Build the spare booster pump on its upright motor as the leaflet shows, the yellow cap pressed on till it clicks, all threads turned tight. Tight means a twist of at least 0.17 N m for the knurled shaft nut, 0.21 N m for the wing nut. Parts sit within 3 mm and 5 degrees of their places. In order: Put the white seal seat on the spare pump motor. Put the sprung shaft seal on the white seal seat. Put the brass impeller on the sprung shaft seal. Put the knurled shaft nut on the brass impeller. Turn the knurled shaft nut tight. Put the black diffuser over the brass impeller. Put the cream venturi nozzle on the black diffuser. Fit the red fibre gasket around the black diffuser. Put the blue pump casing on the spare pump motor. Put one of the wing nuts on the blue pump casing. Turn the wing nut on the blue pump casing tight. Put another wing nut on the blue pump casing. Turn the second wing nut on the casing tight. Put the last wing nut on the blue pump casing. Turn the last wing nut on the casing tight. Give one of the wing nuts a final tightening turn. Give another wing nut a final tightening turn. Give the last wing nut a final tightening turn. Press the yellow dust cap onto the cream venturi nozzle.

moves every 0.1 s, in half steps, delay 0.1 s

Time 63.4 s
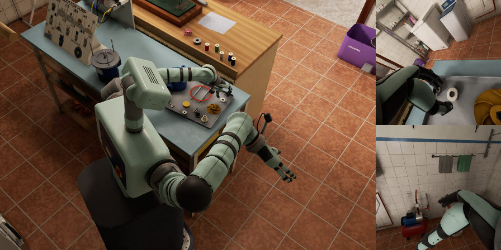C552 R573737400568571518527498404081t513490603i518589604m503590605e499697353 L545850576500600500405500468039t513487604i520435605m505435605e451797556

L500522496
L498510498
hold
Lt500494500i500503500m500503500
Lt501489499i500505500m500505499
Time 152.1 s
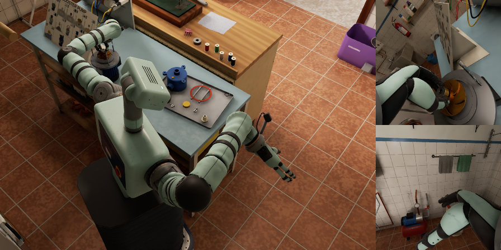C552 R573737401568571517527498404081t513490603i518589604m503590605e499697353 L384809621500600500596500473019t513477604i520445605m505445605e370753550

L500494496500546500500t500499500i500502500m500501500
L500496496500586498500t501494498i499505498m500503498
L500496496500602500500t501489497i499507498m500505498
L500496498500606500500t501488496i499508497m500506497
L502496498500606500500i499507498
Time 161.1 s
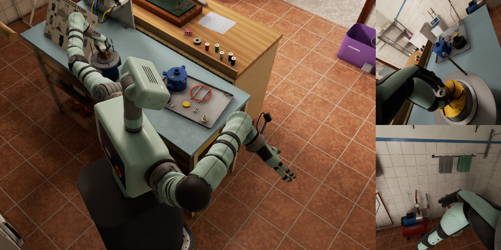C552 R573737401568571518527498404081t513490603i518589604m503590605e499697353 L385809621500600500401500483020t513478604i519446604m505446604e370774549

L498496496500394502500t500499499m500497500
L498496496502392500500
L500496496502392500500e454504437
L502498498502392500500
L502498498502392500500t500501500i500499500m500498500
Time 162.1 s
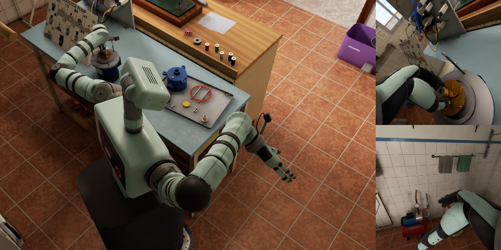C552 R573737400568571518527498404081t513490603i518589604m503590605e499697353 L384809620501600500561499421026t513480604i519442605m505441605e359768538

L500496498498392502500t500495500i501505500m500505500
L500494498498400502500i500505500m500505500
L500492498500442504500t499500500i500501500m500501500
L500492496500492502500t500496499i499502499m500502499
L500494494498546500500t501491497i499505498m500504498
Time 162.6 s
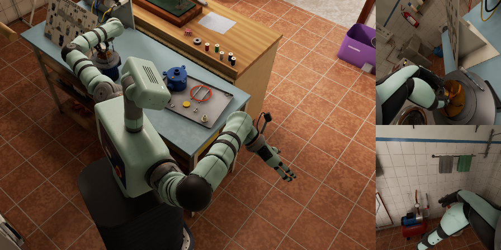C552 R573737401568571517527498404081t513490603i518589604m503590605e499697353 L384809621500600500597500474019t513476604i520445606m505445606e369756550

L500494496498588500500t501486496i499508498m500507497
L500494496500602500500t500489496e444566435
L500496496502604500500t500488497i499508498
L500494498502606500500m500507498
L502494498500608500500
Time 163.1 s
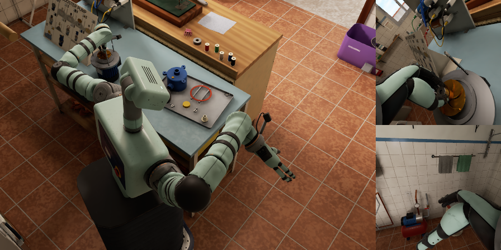C552 R572737400568571517527498404081t513490603i518589604m503590605e499697353 L384809620500600499537499407015t513474604i521447605m505446605e357772534

L502496498500606500500m500507497
L502496498502606498500
L502494498502606498500
L502496498500604500500t501490496i499506498e526516532
L502496498500604500500t501490497m500506498
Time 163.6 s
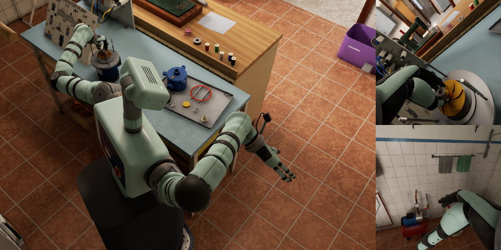C552 R572737400568571518527498404081t513490603i518589604m503590605e499697353 L384809620500600499441499419015t513474604i520447605m505446605e358780533

L504494498500606500500
L504494498502606500500t501488496
L504494498502598500500
L502494498500560500500t502486496
hold
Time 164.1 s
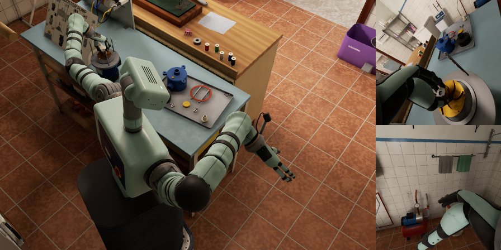C552 R572737401568571518527498404081t513490603i518589604m503590605e499697353 L384809621502600500400502493015t513475604i520448605m505447605e373773551

hold
L502494496
L500496496500500500500
hold
hold
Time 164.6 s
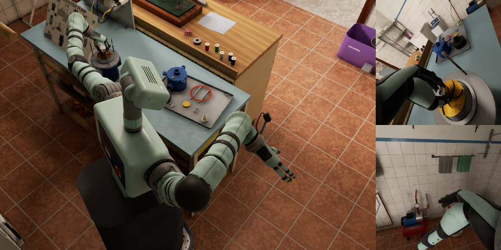C552 R573737400568571517527498404081t513490603i518589604m503590605e499697353 L384809621502600500400502495015t513475604i520448605m505447605e373772552

hold
L504494498500504502500t500489496i499504499
L504494498500498504500t500495499i499502500m500502499
L504496498498458504500t500501500i500499500m500499500
L504496496498414502500
L500496496500396500500t500501500i500498500m500497500
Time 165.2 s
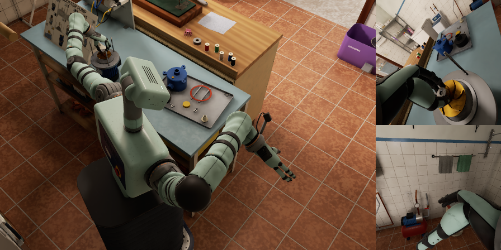C552 R573737401568571517527498404081t513490603i518589604m503590605e499697353 L385809621499600499404499473018t513477605i520447605m505446605e366775544

L498496496502392500500t501500500i500497500m500497500
L500496498502392500500t501502500i500496500m500496500e454500437
L502496498502392500500i500496500
L502498498502392500500m500498500e479470477
L502500498502394500500t500501500e498490500
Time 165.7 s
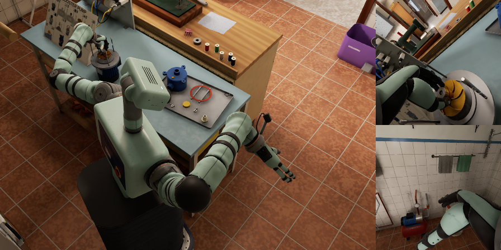C552 R573737400568571517526498404081t513490603i518589604m503590605e499697353 L384809620499600499474499404025t513479605i520443605m505442605e354773530

L502498500502394500500i500499500
L502496500502392500500
L500496498500392502500
L500494498500392502500t500497500i500502500m500502500
L500494498500392504500t500495500i500504500m500505500
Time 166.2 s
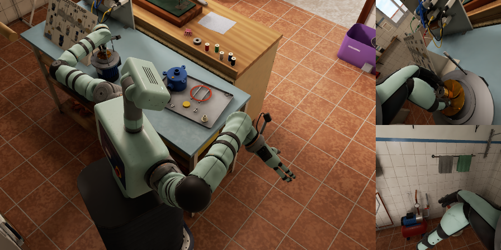C552 R573737400568571518527498404081t513490603i518589604m503590605e499697353 L385809620502600500569499428026t513480605i520441605m505441605e361762542

L500494498498400504500t499495500
L500492498498442502500t499496500i500504500m500504500
L498492498500492502500t500498499i499501500m500500499
L498494496500546502500t501493497i499503499m500503498
L500496496498586500500t502488496i499504498m500504498
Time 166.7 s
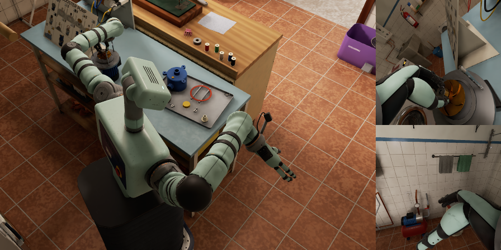C552 R573737401568571517527498404081t513490603i518589604m503590605e499697353 L385809621500600500595500468018t512475604i520445605m505445605e367757547

L500496496500602500500i499505498m500505498
L500496498502606500500t500489497i499507498
L500496498500606500500m500505498
L502496498500606500500
L502496500502604498500
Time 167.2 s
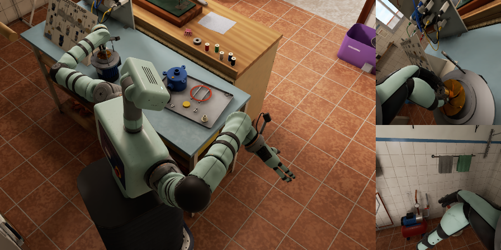C552 R572737400568571517527498404081t513490603i518589604m503590605e499697353 L384809620499600499527499404015t513473604i520445605m505446604e356774531

L502496500502604498500t500488496
L502496498500606500500
L502496500500606500500
L502496500500606500500
L504494498502604500500
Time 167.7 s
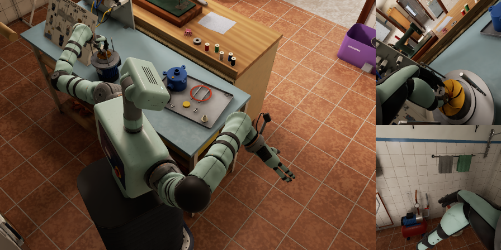C552 R572737400568571518527498404081t513490603i518589604m503590605e499697353 L384809620500600499433499426015t512474604i520445605m505446604e360778536

L504494498500604500500
L504496500500600500500t502491497i499504499m500504499
L504494498500564502500t501496499i500501500m500501500
L504494498500520504500t500499500i500499500m500499500
L504496496498464504500t499500500i500498500m500497500
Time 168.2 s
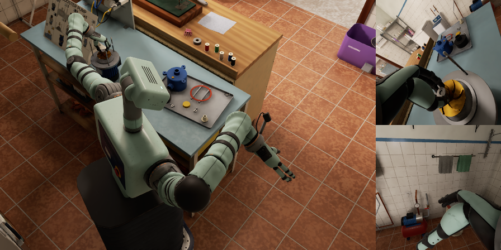C552 R573737401568571518527498404081t513490603i518589604m503590605e499697353 L384809621501600500400501495017t513476604i520446605m505447604e373772551

L502496496498414502500t499500500i500497500m500497500e433540428
L498496496500394502500t500499499i500497500m500497500
L498496496500392502500i500499500
L500498496502392500500e454502437
L500498498502392500500t501501500
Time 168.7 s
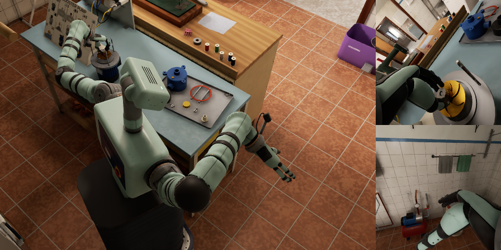C552 R572737400568571517526498404081t513490603i518589604m503590605e499697353 L384809620499600499436499423022t512477604i520443605m505443604e357777532

L502498498502392500500t501502501i500499501m500499501
L502498498502392500500m501498501e492468499
L502496498502392502500t500502501i500499501e511488521
L502496500500392502500t500501500i500499500
L500496500500392502500
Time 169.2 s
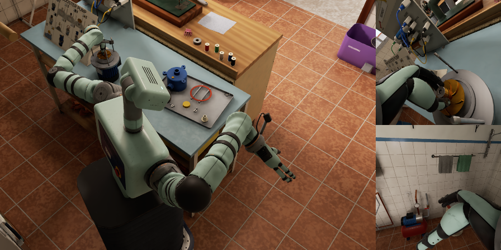C552 R573737400568571518526498404081t513490603i518589604m503590605e499697353 L385809620501600499534499406026t512480605i520442606m506441605e357770535

L500496498500392504500t500496500i500505500m500502501
L500494498500392504500t500494500i500506500m500505500
L500494498500400504500m500505500
L500492498500442504500t500498499i500502499m500501499
L500490498500492502500t501495498i499504498m500502498
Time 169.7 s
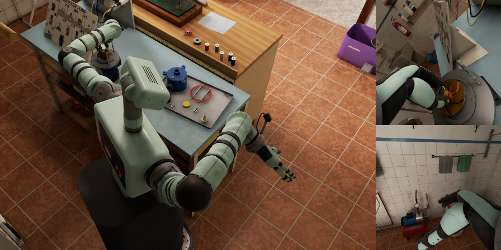C552 R573737401568571517527498404081t513490603i518589604m503590605e500697353 L385810621500600500596500473018t512476605i520445606m506445606e370755550

L498492496500546500500t502489497i499506498m499505498
L498496494500586500500t501492498i499505499m499504499
L498496496500602500500t500492498m500504499
L500496496500606500500t500491497i499506498m500504498
L500496496502606500500t500489497i499507498m500505498
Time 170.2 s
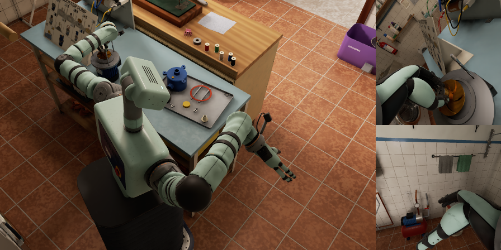C552 R573737400568571517527498404081t513490603i518589604m503590605e499697353 L385809620500600499563499422016t514474604i520446605m505445605e359770537

L500496498502606500500
L500496498502606500500t499488496i499508498m500507498
L500496498502606500500
L500496500502606498500
L500496500500604498500
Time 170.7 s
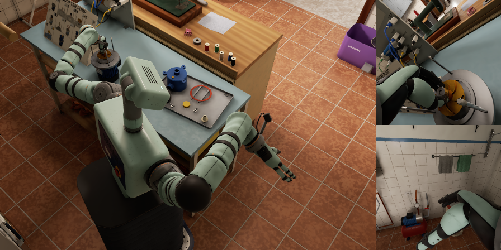C552 R573737400568571518527498404081t513490603i518589604m503590605e499697353 L384809620499600499467499405015t513474604i520447605m505446605e357779531

L502496500500604500500e537504552
L502496500500606500500
L502496500500606498500
L502496500500598500500
L502494500500562500500
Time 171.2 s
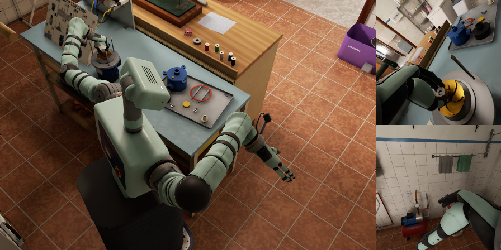C552 R572737400568571518527498404081t513490603i518589604m503590605e499697353 L384810620501600500403501476015t513475604i519448605m505447605e371774549

hold
L504494498500504502500
L502494498t499485495m500504498
L500496498500500500500
hold
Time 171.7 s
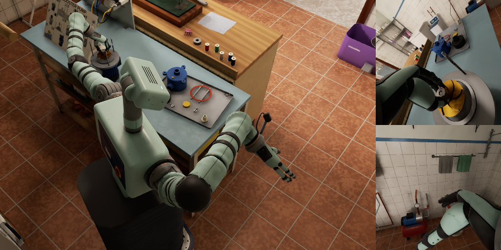C552 R572737400568571518527498404081t513490603i518589604m503590605e499697353 L384809620500600500400500494015t513475604i520448605m505447605e373772552

hold
hold
L504494500500504500500t500488497i500505499
L504494500500500502500t500495499i500502500m500502500
L504496500500458502500t500501500i500499500m500499500
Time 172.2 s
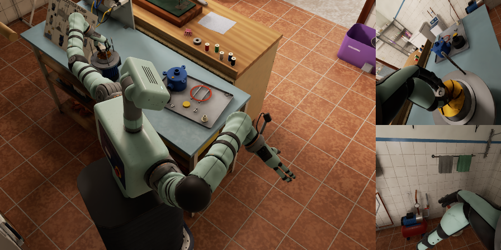C552 R572737400568571518527498404081t513490603i518589604m503590605e499697353 L384809620501600500400501496015t512475604i520448605m505446605e374772552

L504496498500414500500
L500496496500396500500t500500499i499498500m500497500
L500494496502392500500t501501500i500497500m500497500e443518427
L500494498502392500500t501502500i500497500m500497500
L502496498502392498500
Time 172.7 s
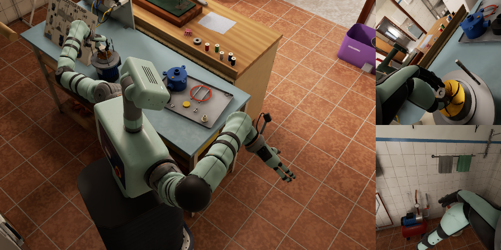C552 R572737400568571517526498404081t513490603i518589604m503590605e499697353 L384809620499600499437498423021t512478604i520445605m505443605e357777532

L502498498502392498500i500497500e479470479
L502498498502392500500e496472504
L502498498502392500500i500498500m500499500e512484523
L502496500502392500500t500501500
L502496500500394502500
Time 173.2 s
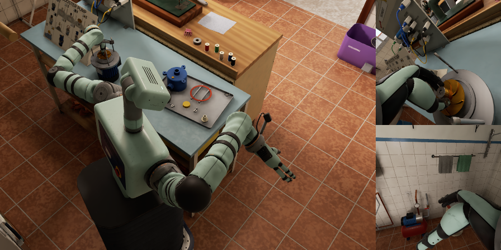C552 R573737400568571518527498404081t513490603i518589604m503590605e499697353 L384809620501600499535499406025t512479604i520442605m505442605e357769535

L500496498500394502500t500498501i500503500m500502501
L500494498500392502500t500496501i500505500m500504501
L500494498498400502500t500495500i500505500m500505500
L500492498498442502500t500498499i500501499m500501499
L500492498498492502500t501495498i500502499m500502499
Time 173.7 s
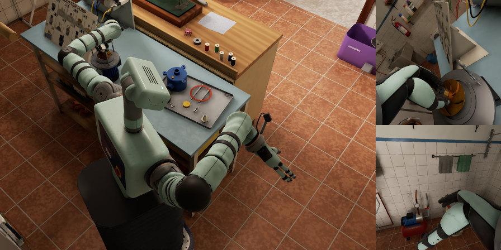C552 R573737401568571517527498404081t513490603i518589604m503590605e499697353 L384810621501600500596500473019t512476605i520445606m505445605e370755550

L500494496498546502500t501490497i499505498m500504498
L500494496500586500500t501491498i499505499
L500494496502602498500
L500496496502606500500t500491497i499506498m500505498
L500496498500606500500t500490497
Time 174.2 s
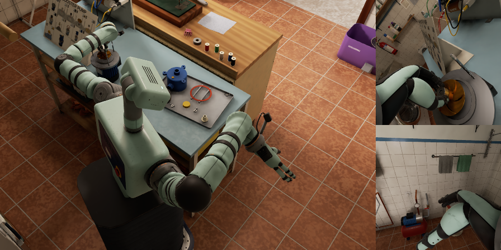C552 R572737400568571517527498404081t513490603i518589604m503590605e499697353 L384809620501600499563499422016t513474604i520445605m505445605e358770537

L502496498500604500500t500489497i499507498m500505498
L502494498502606498500
L502494498502606498500
L502496500502604500500
L502496500500604500500
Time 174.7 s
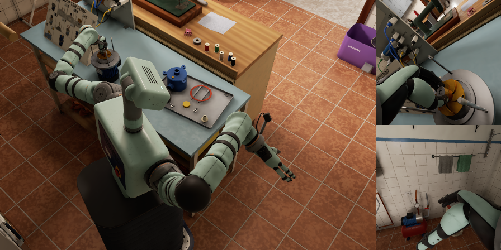C552 R572737400568571518527498404081t513490603i518589604m503590605e499697353 L384810620500600499468499405016t513474604i520446605m505445605e357779531

L502494498500606500500
L504494498500606500500
L504496498500606500500
L504496498500598500500t500488496i500504499
L504494498502560502500
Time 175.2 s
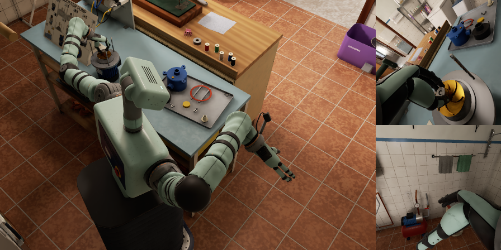C552 R572737400568571518527498404081t513490603i518589604m503590605e499697353 L384810620501600500403501477015t514474604i519448604m505446604e371773549

L502494500500520502500
Lt496488496
hold
L502496498500500500500
hold
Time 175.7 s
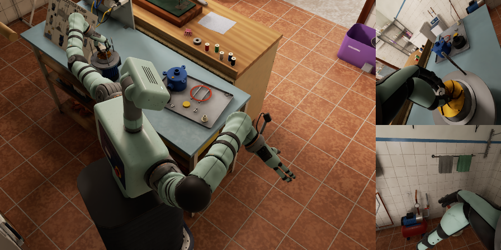C552 R572737400568571518527498404081t513490603i518589604m503590605e499697353 L384809620501600500400501494014t515474604i520448604m506447604e373772551

Lt495488496
hold
Lt496490496i500502499m500503499
L502496500500502502500t498496499i500501500m500501500
L504494500500504504500t501500500i500499500m500499500
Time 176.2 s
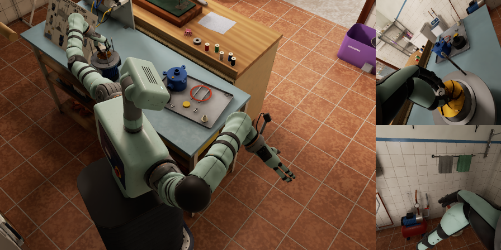C552 R572737400568571518527498404081t513490603i518589604m503590605e499697353 L384809620502600500400502494015t515474604i520448604m506446604e373772552

L504496500498478504500t500501500i500499500
L502496500498442502500t499501500i500498500m500498500
L500496496500422502500t499501500i500497500m500497500
L498496496500418502500t499502499i500496500m500496500
L500496496502420500500m500498500
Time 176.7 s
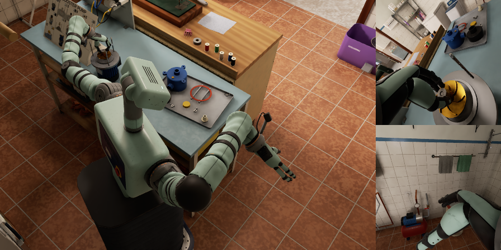C552 R573737400568571517526498404081t513490603i518589604m503590605e499697353 L385809621499600499412499453022t515479605i520445604m506444604e362776539

L500498498502420500500t498498500i500499501m500500501
L500498498500418500500t498494501i500506501m500507501e469490458
L502498498500422498500t498496501i500503501m500503501
L502498498502452498500t500491498i499504499m500505499
L500498498502490500500t502482494i499506497m499508496
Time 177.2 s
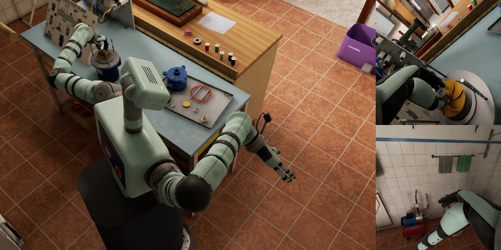C552 R573737400568571517526498404081t513490603i518589604m503590605e499697353 L385809621500600500467500406018t512476605i520447606m506445606e355773530

L500498498500536500500t504474489i498511496m499513494
L500496498498578500500t503476490
L500496500500598500500t502476490i498511496m499514494
L500496502500602500500
L502496500500604500500i499512496m500512495
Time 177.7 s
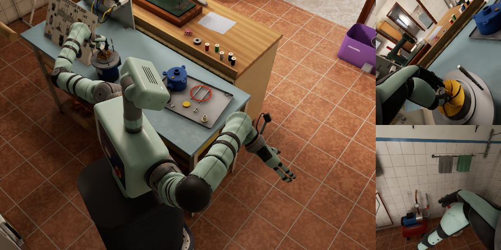C552 R572737400568571518527498404081t513490603i518589604m503590605e499697353 L384810620500600500421500438013t517473604i519448605m504447605e361775539

L504496500500602500500t496477490
L502494500500568500500
L502494500500526500500
L502494498500506502500t492477490m500509496
hold
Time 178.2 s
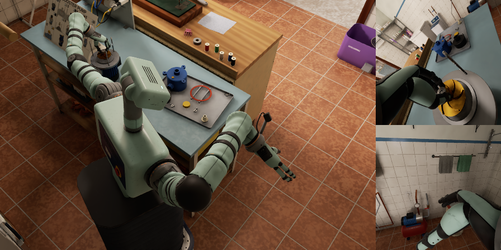C552 R573737401568571518527498404081t513490603i518589604m503590605e499697353 L384809621501600500400501494012t520473604i520448605m504449604e373771552

Lt493480492i498510497m500508497
L502494498500504500500t497491498i499504499m501503499
Lt501500500i501500500m501500500
L504496496500478502500t500501500i500499500m500499500
L502496496500442502500t499501500i500498500m500498500
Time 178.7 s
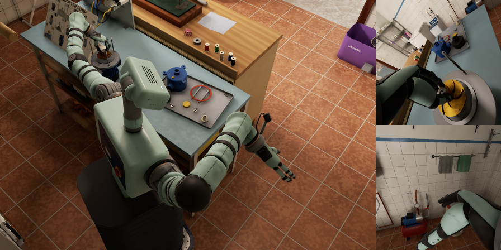C552 R573737401568571517527498404081t513490603i518589604m503590605e499697353 L385809621500600500400500493015t521475604i520447605m505448605e371771550

L500496496500422500500t499501500i500497500m500497500e440530432
L500496496500418498500t500503500i500495500m500495500
L500496498502420498500t497505499i500495500m500494500
L500498498502420500500t493498500i500501500m501501500
L500498498502418500500t494495500i500504500m501504500
